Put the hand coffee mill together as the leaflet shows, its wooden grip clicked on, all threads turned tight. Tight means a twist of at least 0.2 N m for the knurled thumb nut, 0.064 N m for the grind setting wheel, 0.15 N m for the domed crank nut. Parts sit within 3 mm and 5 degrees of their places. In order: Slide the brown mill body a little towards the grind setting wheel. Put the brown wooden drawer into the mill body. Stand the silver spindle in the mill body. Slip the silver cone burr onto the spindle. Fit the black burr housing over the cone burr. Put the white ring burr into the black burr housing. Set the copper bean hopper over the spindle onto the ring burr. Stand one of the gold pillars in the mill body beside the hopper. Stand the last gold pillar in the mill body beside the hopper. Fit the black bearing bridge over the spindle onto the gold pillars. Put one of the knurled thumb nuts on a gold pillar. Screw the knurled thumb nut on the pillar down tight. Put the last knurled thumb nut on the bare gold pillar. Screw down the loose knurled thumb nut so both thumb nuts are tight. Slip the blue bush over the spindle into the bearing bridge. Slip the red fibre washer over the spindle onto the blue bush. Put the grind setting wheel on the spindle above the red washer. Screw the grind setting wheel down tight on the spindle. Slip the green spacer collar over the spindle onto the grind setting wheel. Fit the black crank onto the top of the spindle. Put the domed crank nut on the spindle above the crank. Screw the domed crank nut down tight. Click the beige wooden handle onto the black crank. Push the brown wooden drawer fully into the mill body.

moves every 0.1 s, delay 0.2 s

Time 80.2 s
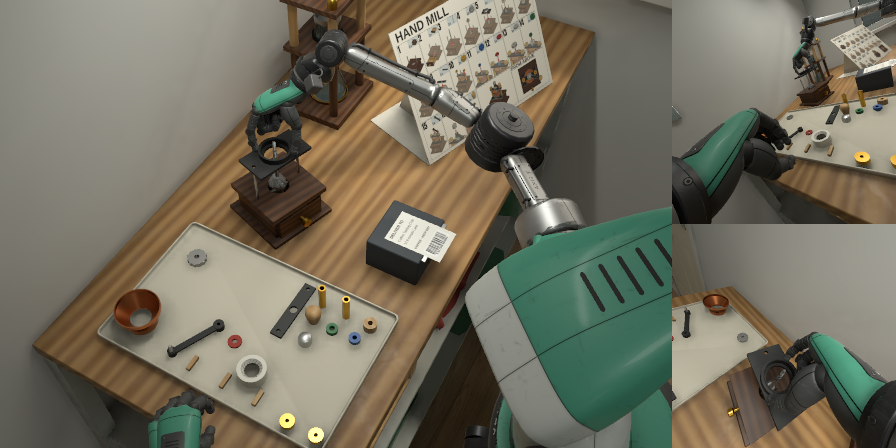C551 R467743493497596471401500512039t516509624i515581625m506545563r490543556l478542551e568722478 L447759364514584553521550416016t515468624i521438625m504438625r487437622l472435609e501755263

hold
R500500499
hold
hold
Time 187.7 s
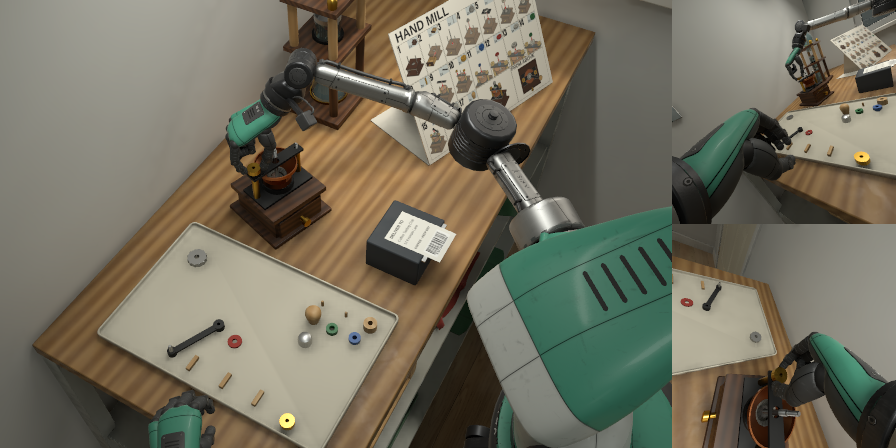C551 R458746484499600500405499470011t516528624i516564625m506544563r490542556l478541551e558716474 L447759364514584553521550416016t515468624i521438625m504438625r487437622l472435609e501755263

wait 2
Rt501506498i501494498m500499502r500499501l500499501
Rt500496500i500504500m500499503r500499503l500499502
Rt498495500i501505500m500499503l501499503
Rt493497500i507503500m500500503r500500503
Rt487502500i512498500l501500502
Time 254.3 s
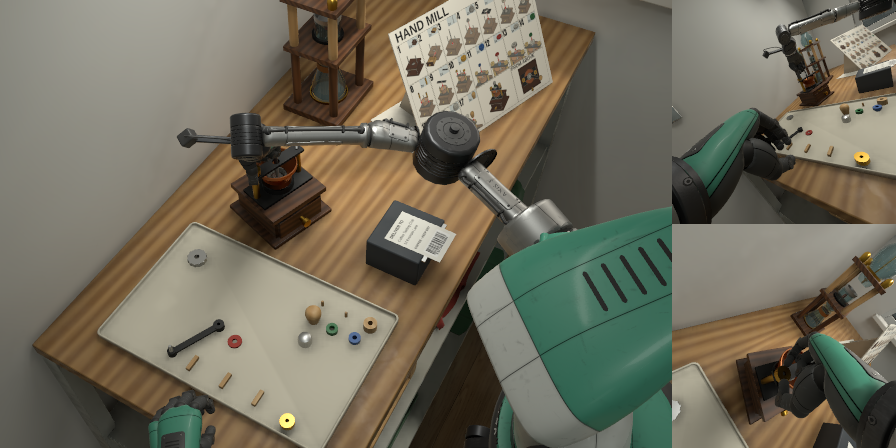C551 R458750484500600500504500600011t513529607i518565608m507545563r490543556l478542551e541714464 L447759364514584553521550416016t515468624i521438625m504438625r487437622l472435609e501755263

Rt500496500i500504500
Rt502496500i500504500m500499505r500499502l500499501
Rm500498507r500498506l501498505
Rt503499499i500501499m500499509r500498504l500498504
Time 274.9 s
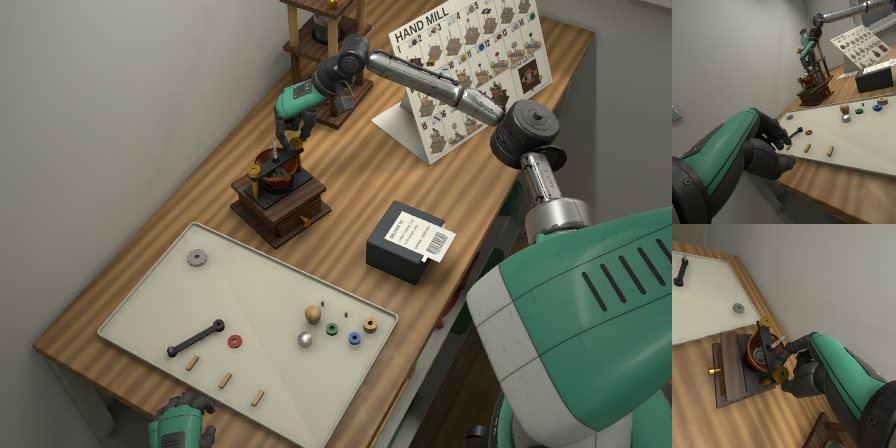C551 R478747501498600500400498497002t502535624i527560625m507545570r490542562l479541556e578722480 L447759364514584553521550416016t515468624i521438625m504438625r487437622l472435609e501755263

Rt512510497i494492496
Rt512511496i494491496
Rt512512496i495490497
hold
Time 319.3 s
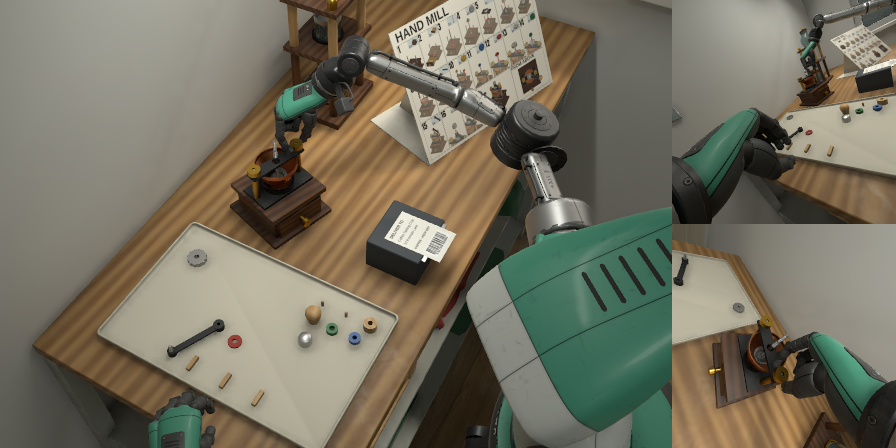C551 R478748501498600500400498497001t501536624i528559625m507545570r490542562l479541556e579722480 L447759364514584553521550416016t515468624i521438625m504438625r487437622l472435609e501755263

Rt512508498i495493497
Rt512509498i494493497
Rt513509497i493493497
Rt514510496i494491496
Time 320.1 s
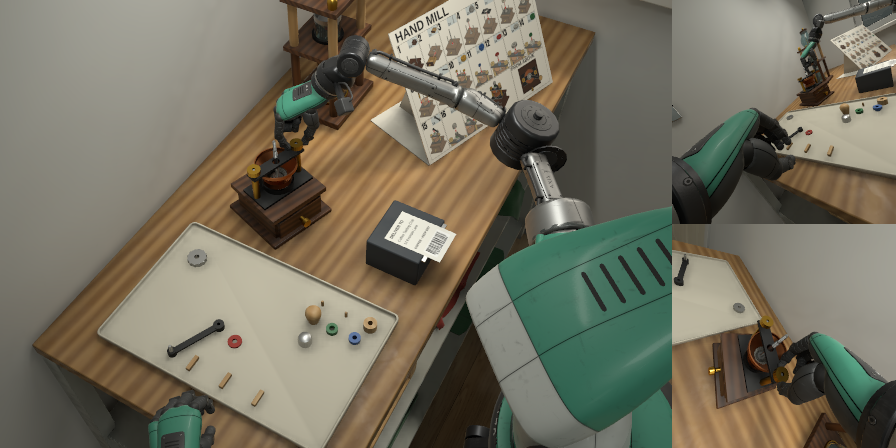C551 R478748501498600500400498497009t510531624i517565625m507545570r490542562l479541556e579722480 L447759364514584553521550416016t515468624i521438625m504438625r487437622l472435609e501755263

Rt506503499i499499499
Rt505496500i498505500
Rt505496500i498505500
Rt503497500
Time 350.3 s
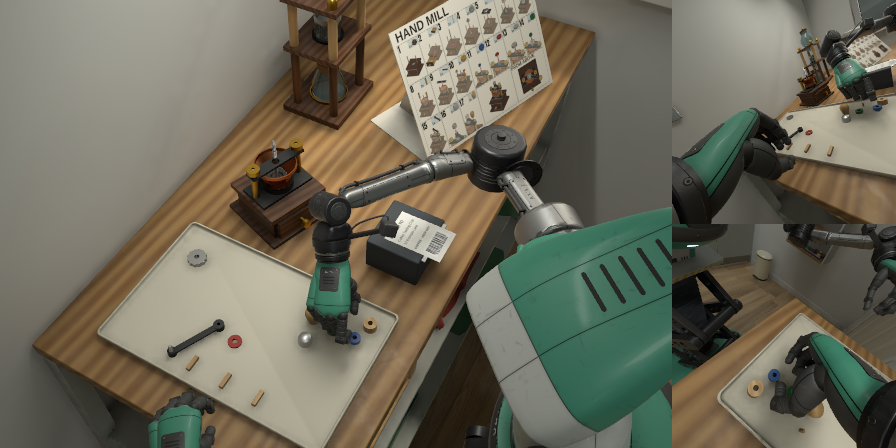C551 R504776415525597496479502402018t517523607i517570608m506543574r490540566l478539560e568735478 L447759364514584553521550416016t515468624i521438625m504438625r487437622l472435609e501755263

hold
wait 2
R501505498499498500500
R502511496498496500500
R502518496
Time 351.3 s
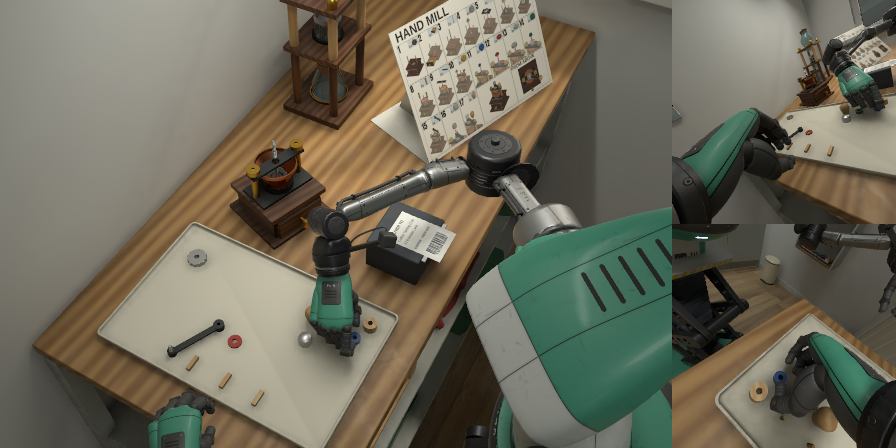C551 R505785413526596495483500402018t517523607i517570608m506543574r490540566l478539560e567738477 L447759364514584553521550416016t515468624i521438625m504438625r487437622l472435609e501755263

hold
Rt500503500i500497500
Rt501505500i501494500
hold
Ri501494500
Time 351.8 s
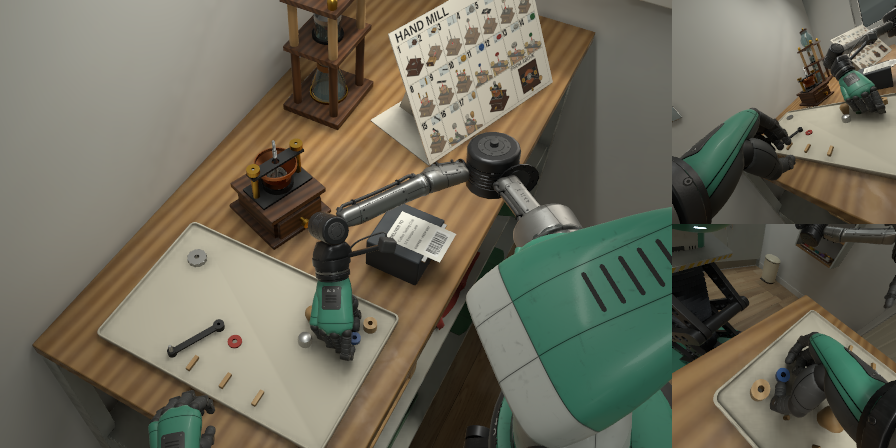C551 R505785413526597495483500402015t517526607i517567608m506543574r490540566l478539560e567738477 L447759364514584553521550416016t515468624i521438625m504438625r487437622l472435609e501755263

Rt500502500i501494500
Rt500502500i501494500
Rt500500499i500499499
Rt500501499i500498498m500500499
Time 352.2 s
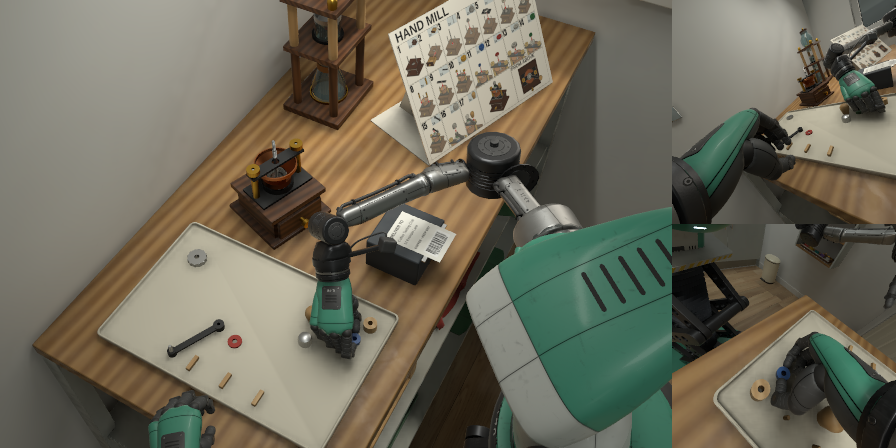C551 R505785413526597495483500402009t518528607i518561609m506543574r490540566l478539560e567738477 L447759364514584553521550416016t515468624i521438625m504438625r487437622l472435609e501755263

Rt500504498i500496497m500500497r500500497l501500498
Rt500503499
Rt500504498i501494498m500500497r500500497l501500497
Rt500504498m500500497r500500497l501500497
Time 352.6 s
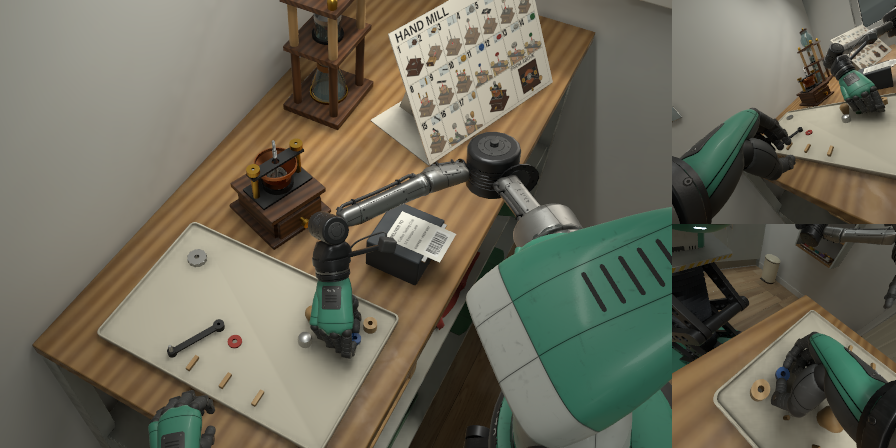C551 R505785414526597495483500402008t518529607i518561608m506543572r490540564l479539558e567738477 L447759364514584553521550416016t515468624i521438625m504438625r487437622l472435609e501755263

Ri501493497m500500497
Rt499505497i501492497m500500497r500500497l501501498
Rm500500497r500501497l500500498
R500499500
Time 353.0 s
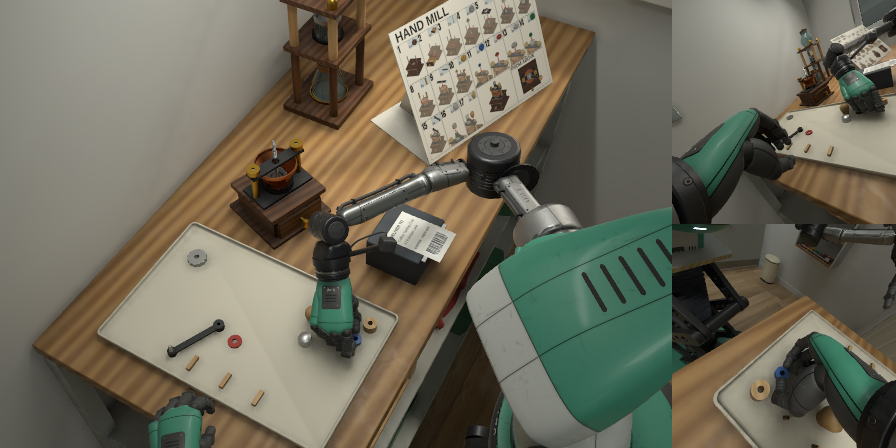C551 R505785413525597495483500402008t518530607i518561608m506543569r490540561l479539555e567738477 L447759364514584553521550416016t515468624i521438625m504438625r487437622l472435609e501755263

R500491501m500500497r500501497l500500498
R499480503500501500500
R496470510500505500500
R492466518500509500500t499502498i501494497m500501498r500501499l500501499
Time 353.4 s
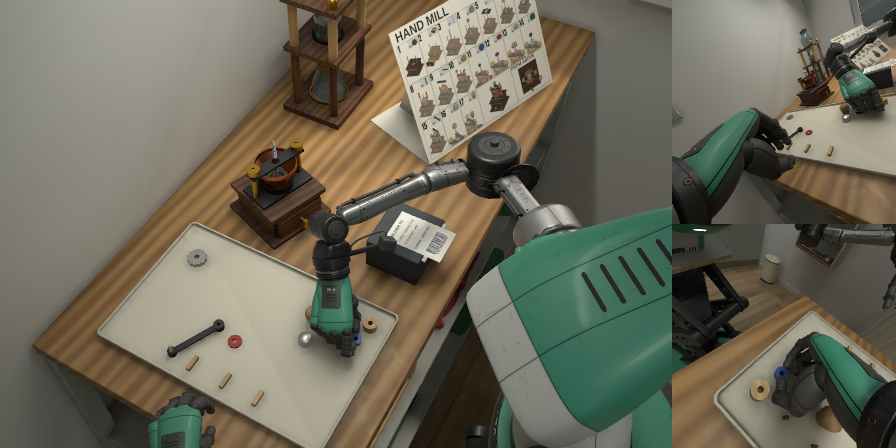C551 R505783414526597495483500402007t518530607i518561609m506544565r490541558l479539553e567737477 L447759364514584553521550416016t515468624i521438625m504438625r487437622l472435609e501755263

R488469527500514500500t499500499i501495498m500501499e511486504
R485474533500517500500m500501501r500501501l500501501
R484477536500519500500m500500502
R483479537500519500500m500500502r500500502
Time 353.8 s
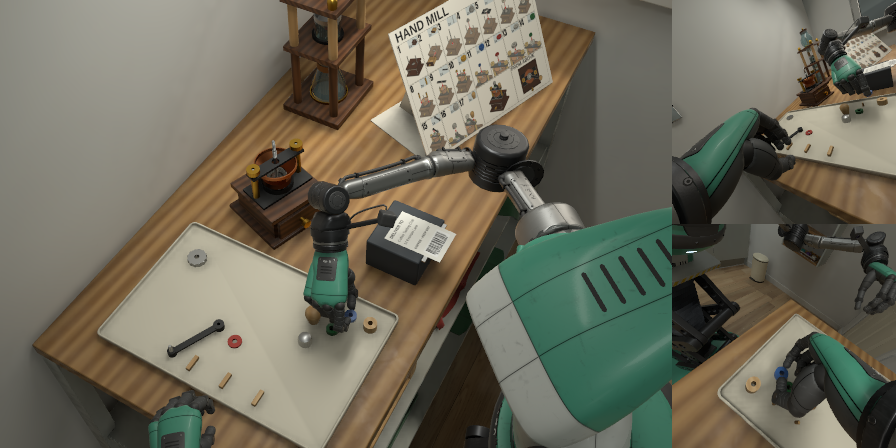C551 R500769424524597491465500406008t518529607i518561609m506545564r490542557l478540552e571733479 L447759364514584553521550416016t515468624i521438625m504438625r487437622l472435609e501755263

R483478537500519500500
R483478536500518500500
R484478536500518500500
R483478536500519500500t500502498m500500501l501500501
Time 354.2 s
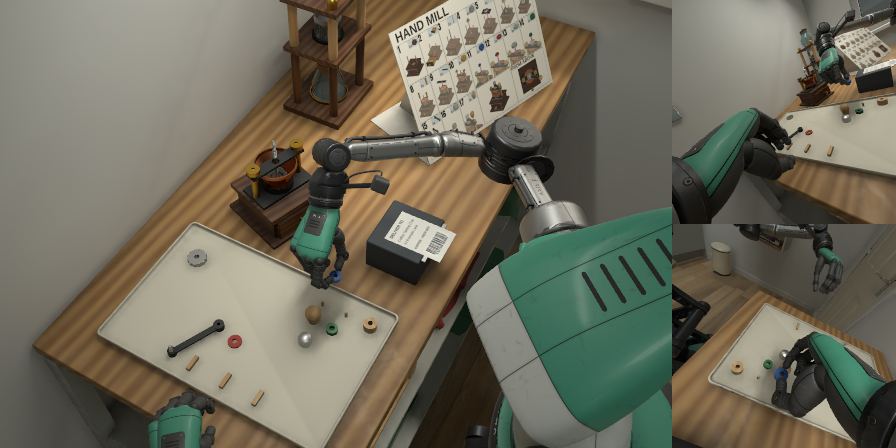C551 R494761437521597485444500417008t518529607i518560609m506545566r490542559l478541553e574730479 L447759364514584553521550416016t515468624i521438625m504438625r487437622l472435609e501755263

R483478536500519500500
R484478536500519501500t500503498i501496497
R484478536500518501500i501495497m500500499r500500499l500500499
R484478536501518500500t500502499i501496498
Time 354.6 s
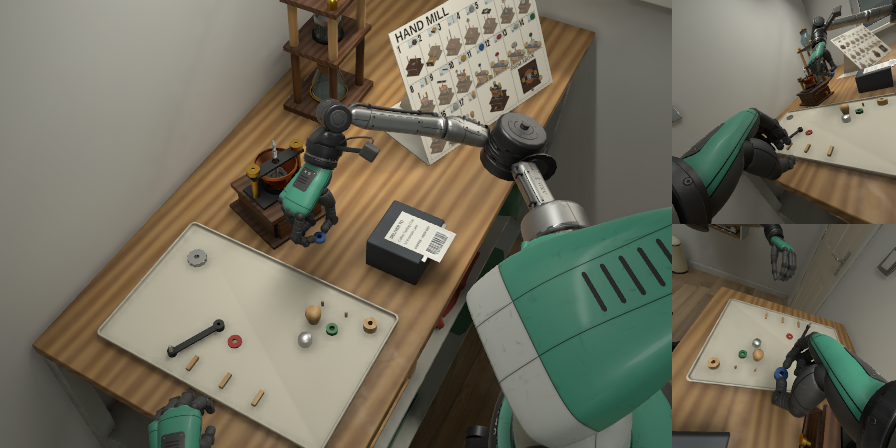C551 R487752452517596479424499435008t518529607i518561609m506544566r490542559l479541554e575728480 L447759364514584553521550416016t515468624i521438625m504438625r487437622l472435609e501755263

R483478535500519500500
R483478535500519500500t499502498i501494497e492490498
R484478535500519500500t499503498m500500499r499500499
R484478536501519500500t499504497i501493496m500500498r499501498l500501499
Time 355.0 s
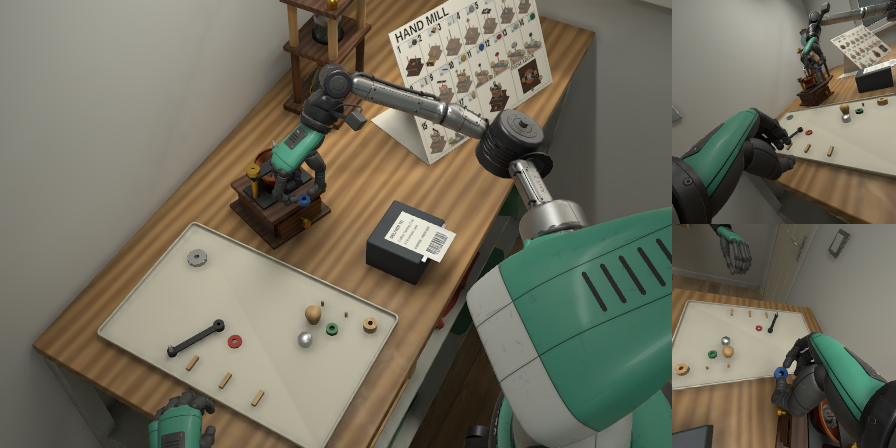C551 R479742468510596475408499461008t518530607i518561609m506544565r490542558l479541553e571726479 L447759364514584553521550416016t515468624i521438625m504438625r487437622l472435609e501755263

R484479535501519500500
R484479535501518501500t499505497i501492496l500501499
R485482532501518501500
R486487528500517500500m500501499l500500499
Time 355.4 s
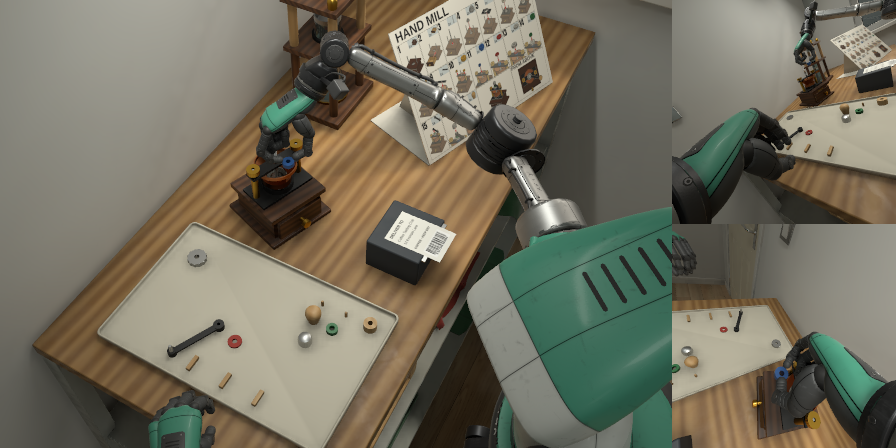C551 R472734483503596474401499486008t518530607i518561609m506544564r489543557l478542552e566722477 L447759364514584553521550416016t515468624i521438625m504438625r487437622l472435609e501755263

R490498520500512500500
R494508513501506500500
R497511506t499504497i501493496
R499508502t499501498i501495498
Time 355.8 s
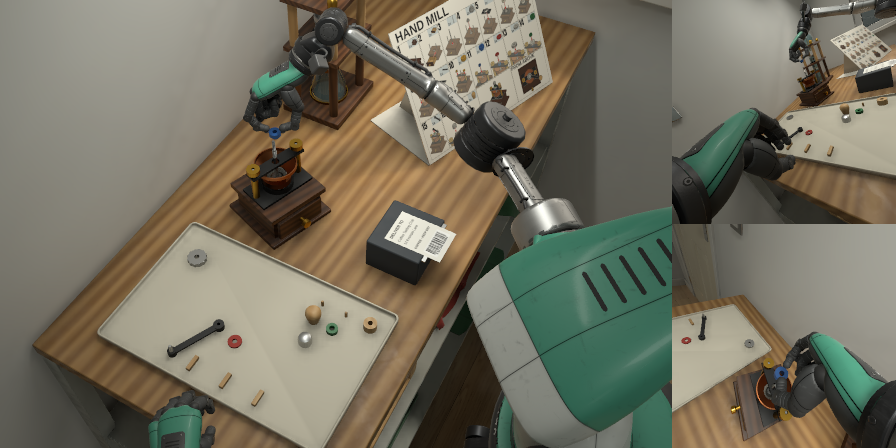C551 R468731492498596473400499503008t518530607i518561609m506545563r489543556l478542551e562720476 L447759364514584553521550416016t515468624i521438625m504438625r487437622l472435609e501755263

Ri501496498m500499502r500500501l501499501
Rm500499503r500499502l501499502
hold
Rm500500502r500499502l501500502
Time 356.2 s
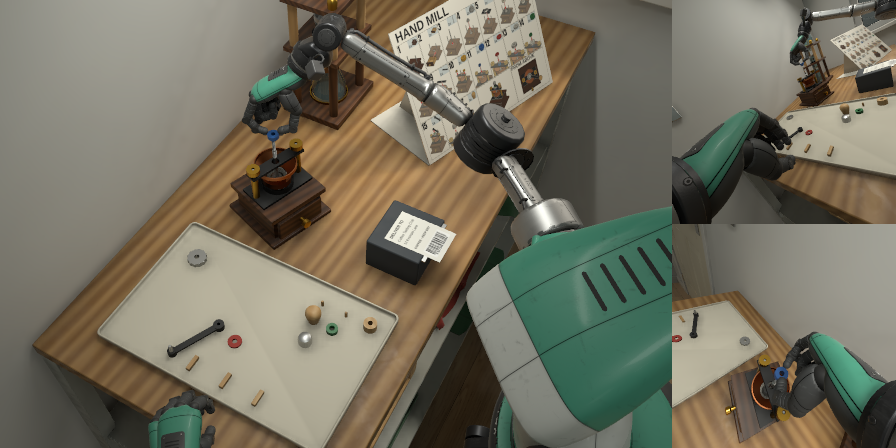C551 R467734493498597474400499504008t517530607i518561609m506545564r490543557l478541552e562721476 L447759364514584553521550416016t515468624i521438625m504438625r487437622l472435609e501755263

R500500500
R500502501500500502500
R500503502
R500504502500500502500
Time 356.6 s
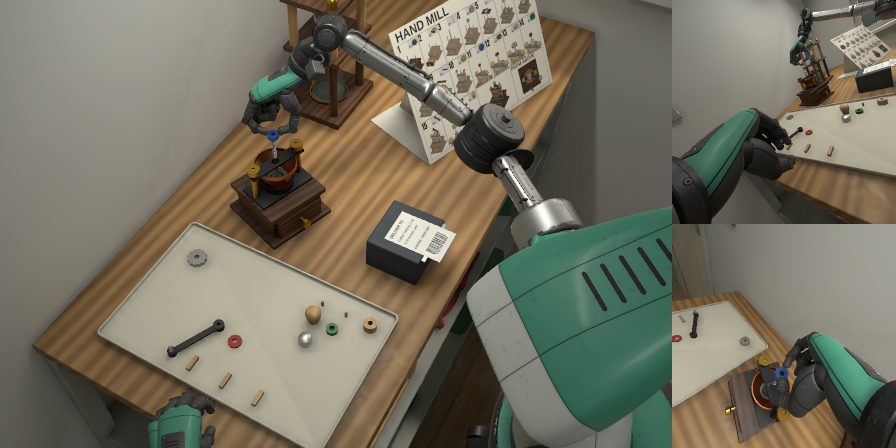C551 R467734493497597474400498504008t517530607i518561609m506545566r490542559l479541554e563721476 L447759364514584553521550416016t515468624i521438625m504438625r487437622l472435609e501755263

R500505501
R500506500
R500505500
R500503500
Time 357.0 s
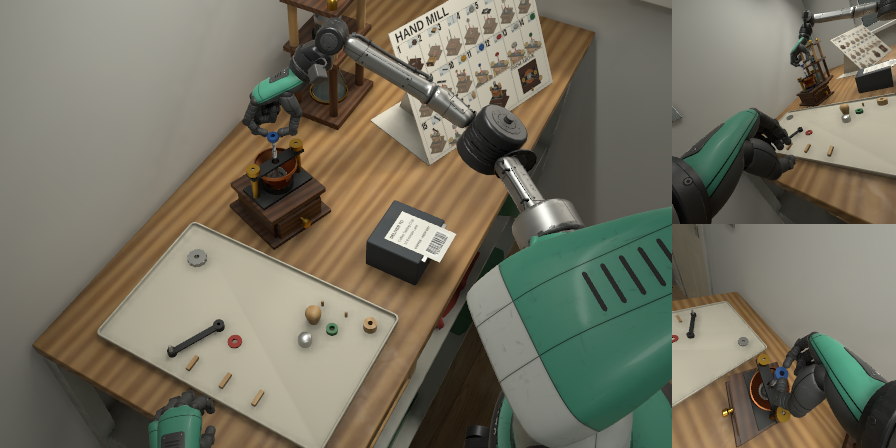C551 R467737494496596474400497504008t517530607i518561609m506545566r490542559l479541554e564722477 L447759364514584553521550416016t515468624i521438625m504438625r487437622l472435609e501755263

hold
hold
hold
R501503500
R501507500
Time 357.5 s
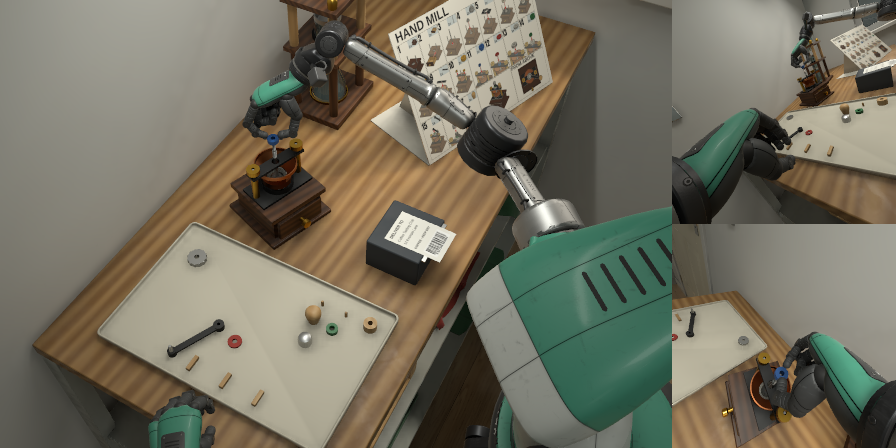C551 R467737494496596474400497504008t517530607i518561609m506545566r490542559l479541554e564723477 L447759364514584553521550416016t515468624i521438625m504438625r487437622l472435609e501755263

R500512500
R500516500
R500518500
R501517500
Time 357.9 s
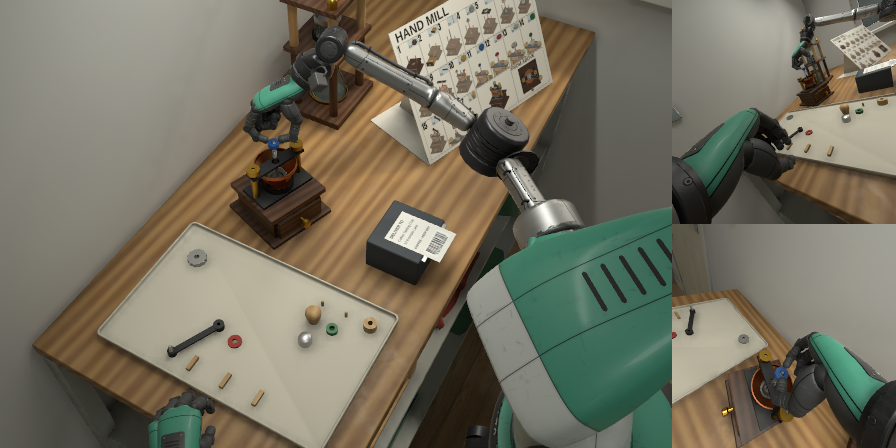C551 R467742493496596474400497504008t517530607i518561609m506545566r490542559l479541554e566724477 L447759364514584553521550416016t515468624i521438625m504438625r487437622l472435609e501755263

R501514500
R500510500
R500505500
hold
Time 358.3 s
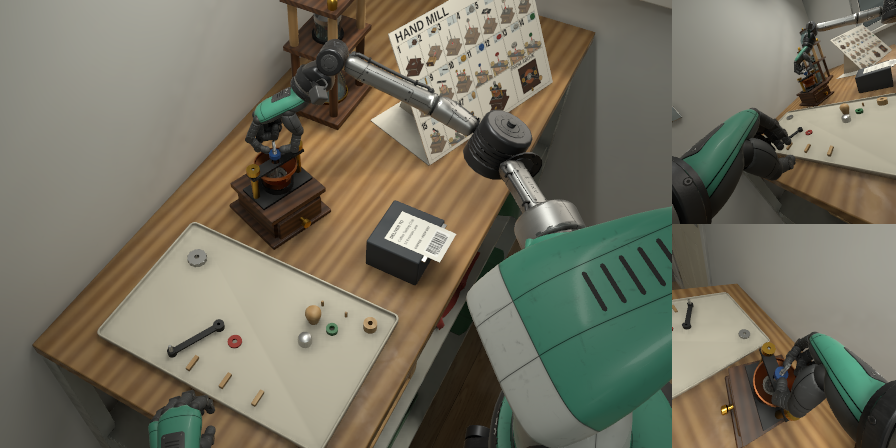C551 R467748494496596474400497504008t517530607i518561609m506545566r490542559l479541554e567727478 L447759364514584553521550416016t515468624i521438625m504438625r487437622l472435609e501755263

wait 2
R500500500
R500501500
R500503500
R500503499e501497501
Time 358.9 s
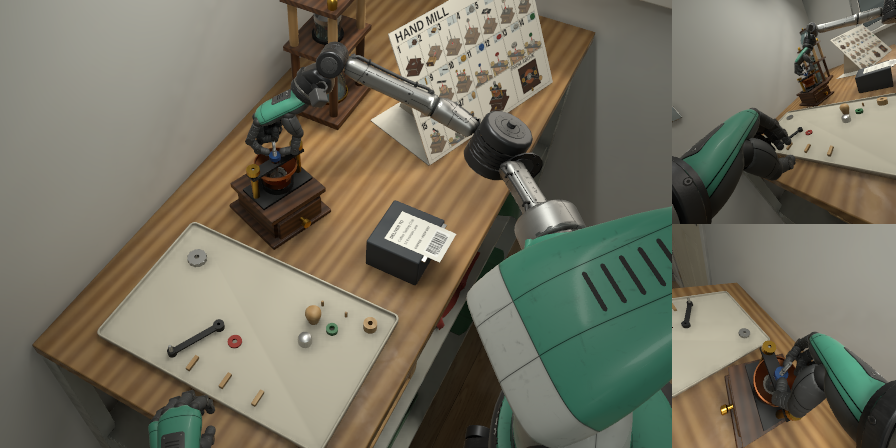C551 R467749494496596474400497504008t517530607i518561609m506545566r490542559l479541554e567727478 L447759364514584553521550416016t515468624i521438625m504438625r487437622l472435609e501755263

R500502500
R500501500
hold
hold
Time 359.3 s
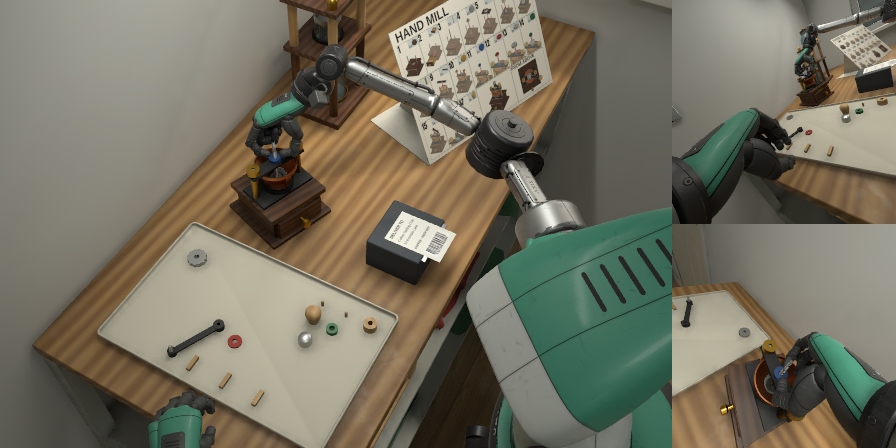C551 R467750494496596474400497504008t517530606i518561608m506545566r490542559l479541554e568726478 L447759364514584553521550416016t515468624i521438625m504438625r487437622l472435609e501755263

Rt501502499i501495497m500499501
R500502500t501506498i501491496
R500504500t501510496i502488493m500500499r500500499l500500499
R500506500t501513494i503484491m500501498r500501498
R500507500t502516492i504482489m500500497l500501498
R500509500t502518490i504480487m500501497r500501498
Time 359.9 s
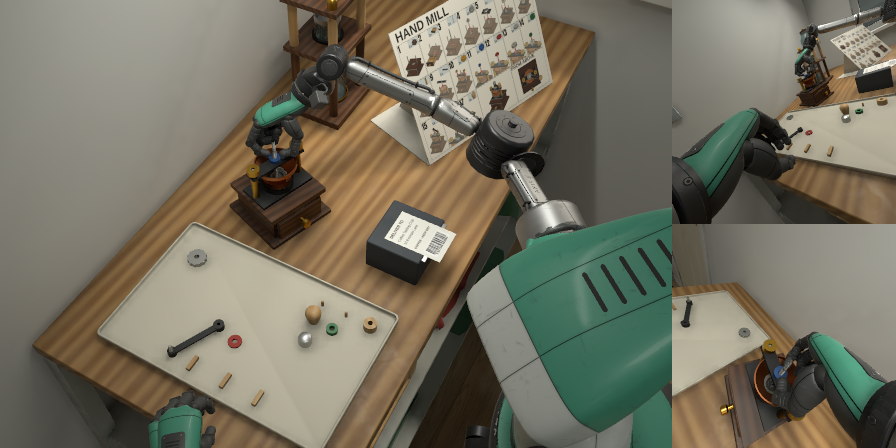C551 R467750494495596474400496504008t518530607i518561608m506544566r490542559l478541553e568726478 L447759364514584553521550416016t515468624i521438625m504438625r487437622l472435609e501755263

R500509500t501520488i503478485
R500510500t502522487i505477484l500500499
R500512500r500500499
R500513500
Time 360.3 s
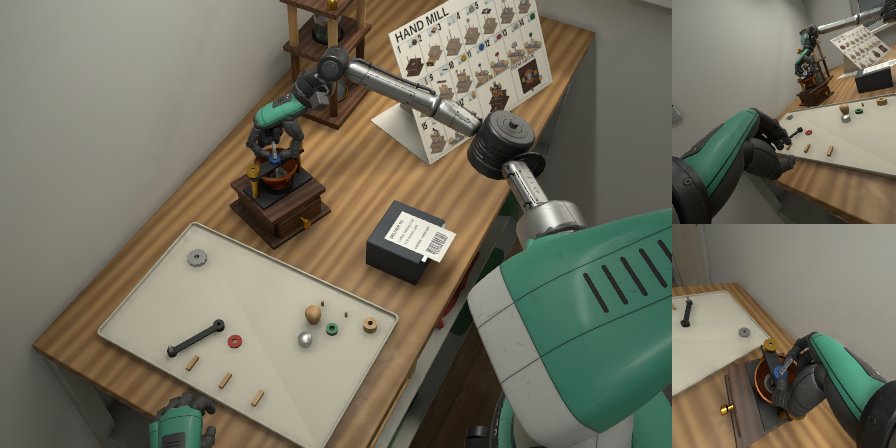C551 R467750494495596474400496504008t518530607i518561608m506545563r490543557l478542551e568727478 L447759364514584553521550416016t515468624i521438625m504438625r487437622l472435609e501755263

R499515500t502522487
R499516500
R499517500
R499517500
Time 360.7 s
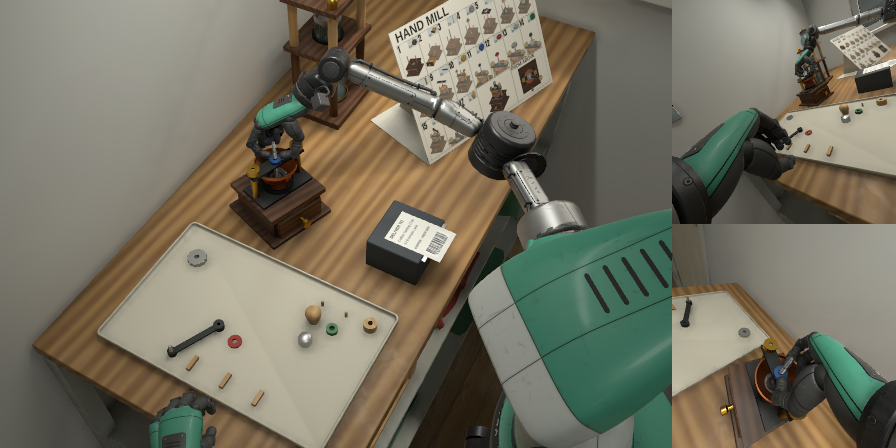C551 R467751494494596474400495504008t518531606i518562608m506545563r490543556l478542551e569727478 L447759364514584553521550416016t515468624i521438625m504438625r487437622l472435609e501755263

R500518500
R499520500
R499521500
R499523500
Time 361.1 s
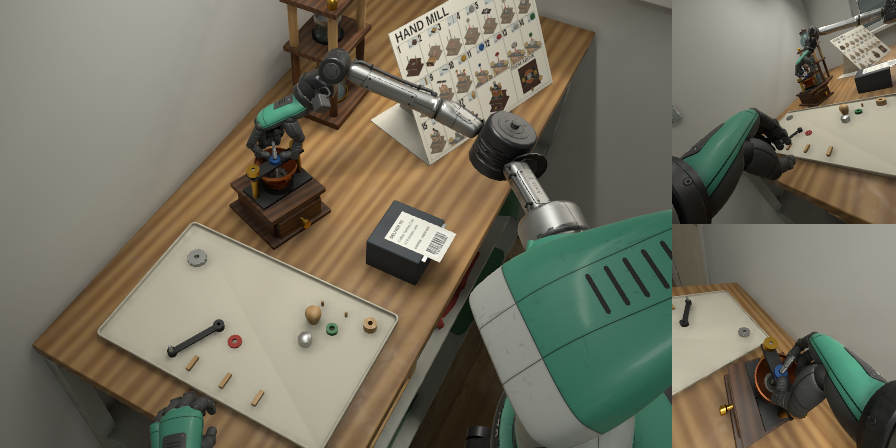C551 R467752494494596474400494504008t519531605i518562607m506545563r490543556l478542551e569727478 L448759363514583553521550416016t515468624i521438625m504438625r487437622l472435609e501755263

R499524500
R498522499
R498524499
hold
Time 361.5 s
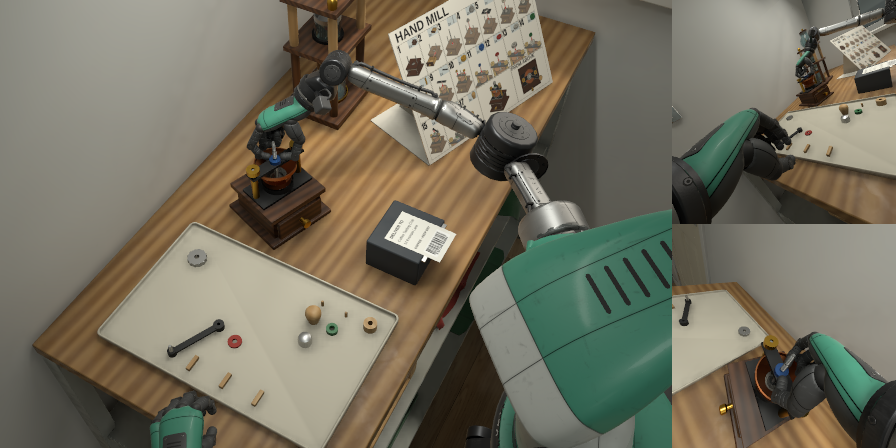C551 R468753494493596474400494504008t519532604i518563607m506545563r490543556l478542551e569728478 L448759363514583553521550416016t515468624i521438625m504438625r487437622l472435609e501755263

R497503502500500500500 L497502502
hold
hold
hold
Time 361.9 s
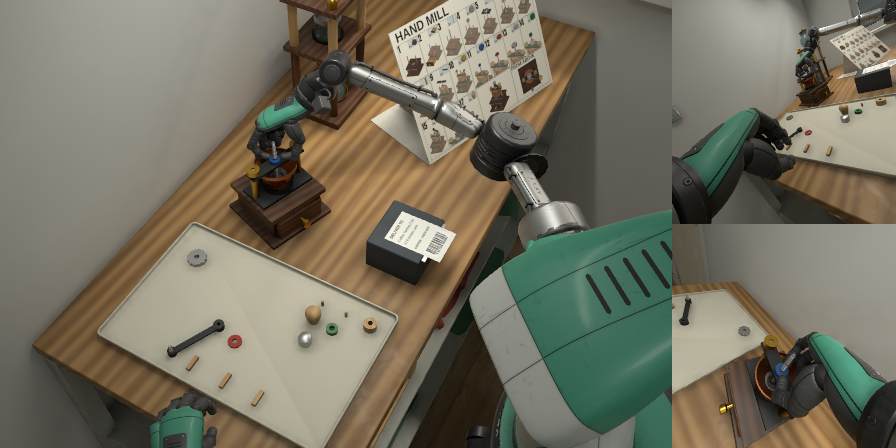C551 R467752494493596474400494504007t519531606i518562609m506545563r490543556l478542551e569728478 L447759364514584553521550416016t515468624i521438625m504438625r487437622l472435609e501755263

hold
hold
R499501501 L499501501
hold
hold
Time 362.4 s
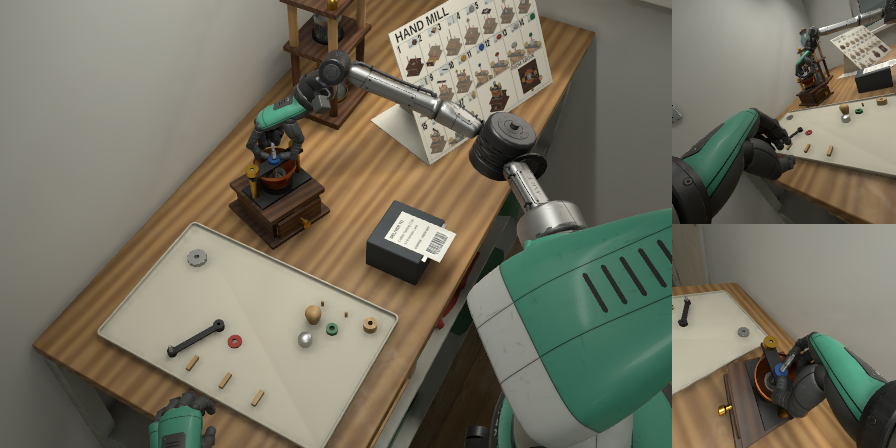C551 R467752494493596474400494504007t519532606i518562609m506545563r490543556l478542551e569728478 L447759364514584553521550416016t515468624i521438625m504438625r487437622l472435609e501755263

hold
R500500500
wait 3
Rt501520490i505477485
Rt500509495i502489494
Rt500499500i500500499
Ri500501500
Rt500498500i500502500
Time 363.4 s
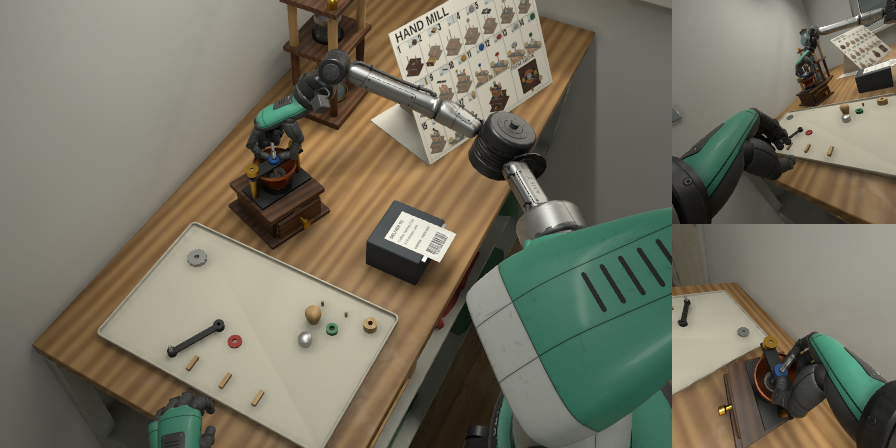C551 R467752494493596474400494504008t519531606i518563609m506545563r490543556l478542551e569728479 L447759364514584553521550416016t515468624i521438625m504438625r487437622l472435609e501755263

Rt500497500i500503500
Rt500496500i500504500
hold
Rt500497500
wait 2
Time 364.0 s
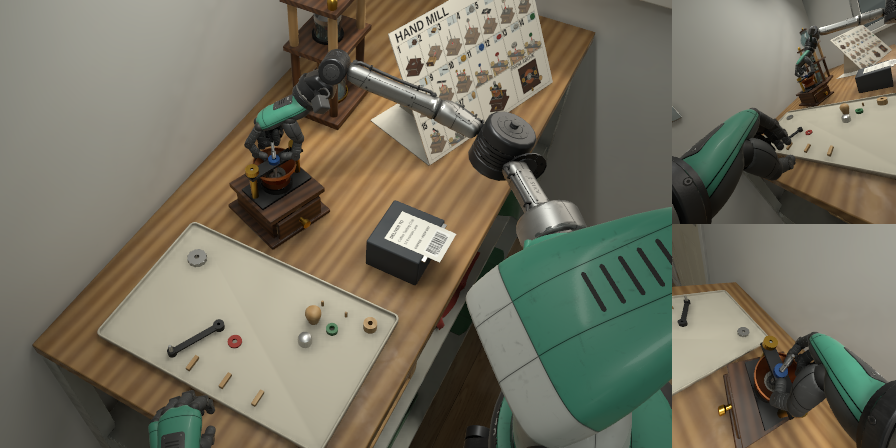C551 R467752494493596474400494504015t519526606i518567609m506545563r490543556l478542551e569728479 L447759364514584553521550416016t515468624i521438625m504438625r487437622l472435609e501755263

Rt499499501
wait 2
R500494501
R500485501
R500468500t500501500m500499503r500499502l500499501
R500453497t499501500i499501499m500498507r500499504l501497503
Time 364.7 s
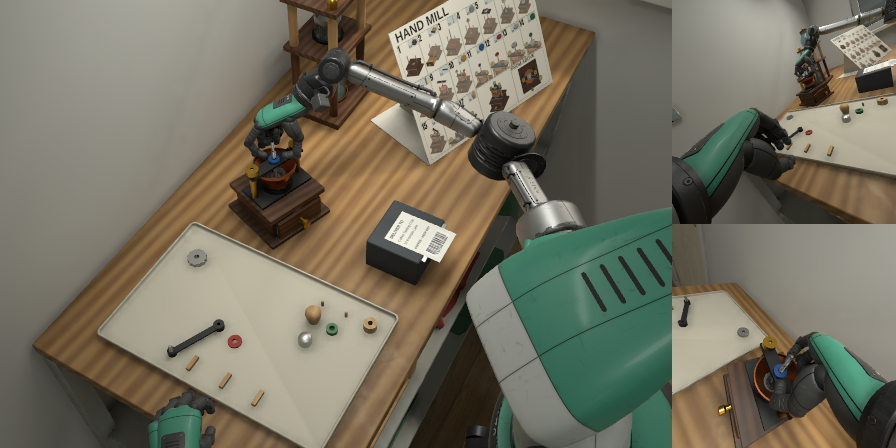C551 R467748494493596474400494504016t518525607i518567609m506545563r490543556l478542551e569727478 L447759364514584553521550416016t515468624i521438625m504438625r487437622l472435609e501755263

R497462483500499499500t499497500i499504499m500498507l501498505
R493487465501497499500m500500506r500499506l501499503
R490513453501495499500t499497500i500503499m500500505l500500502
R490524450501495499500r500499505l500500502e505506502
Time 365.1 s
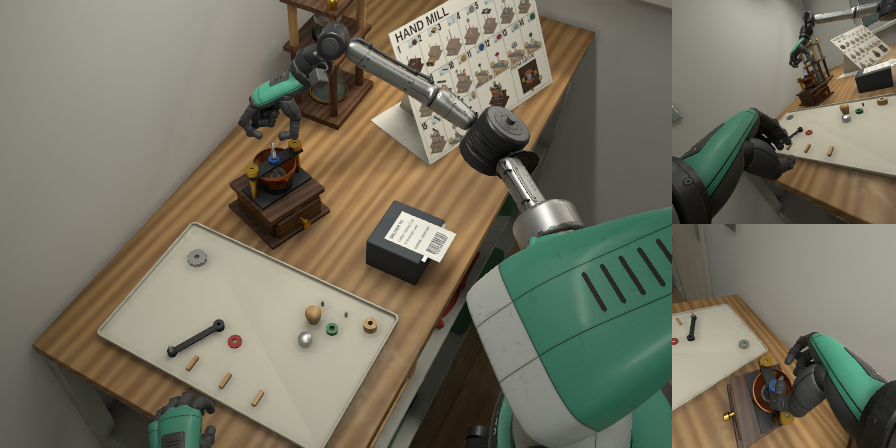C551 R465737485495597475400495502019t517523607i517571608m506543571r490541562l478539555e565723477 L447759364514584553521550416016t515468624i521438625m504438625r487437622l472435609e501755263

R490529449501496499500r500500502
R490529448501496499500r500500502l501500502
R490530448501495499500l501500502
R490530449501495499500
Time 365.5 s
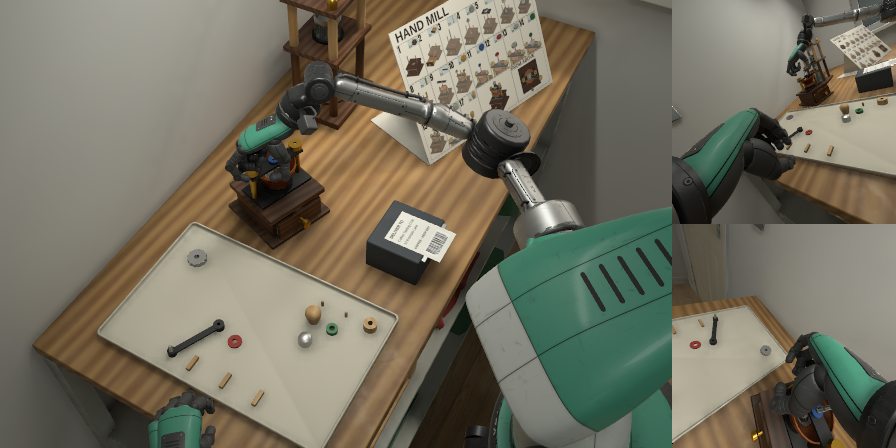C551 R461748467498597476400497496020t517523607i517571608m506543574r490540565l478539557e566726478 L447759364514584553521550416016t515468624i521438625m504438625r487437622l472435609e501755263

R490530450501495499500l500500502
R491529450501496499500e487506495
R491529449501496499500e485505494
R490529449500496500500e481506492
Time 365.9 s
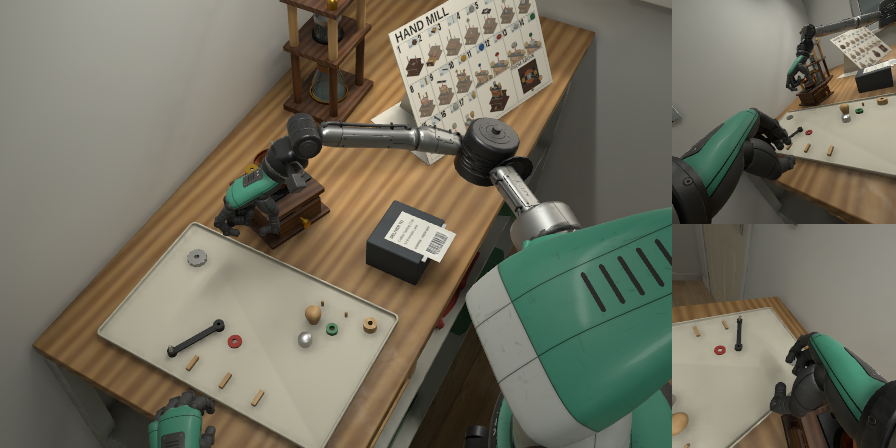C551 R457762444501597478401499489020t517523607i517571608m506543574r490540566l479539560e561730476 L447759364514584553521550416016t515468624i521438625m504438625r487437622l472435609e501755263

R490530449500495500500
R490529451501495499500
R492525457501496499500
R494520465501497500500
